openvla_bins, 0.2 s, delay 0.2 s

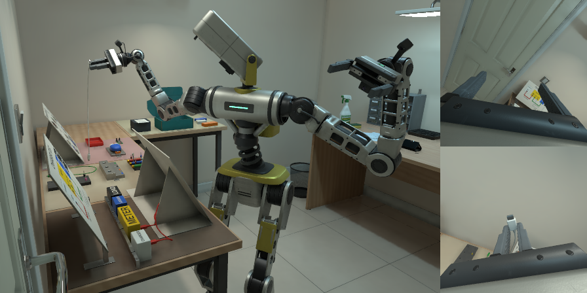R -574 -362 1488, -87 29 -39, -45 -79 41, 16. L 313 -158 788, -80 26 -54, -57 -59 57, 110. Base. Camera 581, 2 -96 -28

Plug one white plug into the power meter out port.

165 126 121 114 120 116 0 128 128 128 128 128 128 255 128 128 128
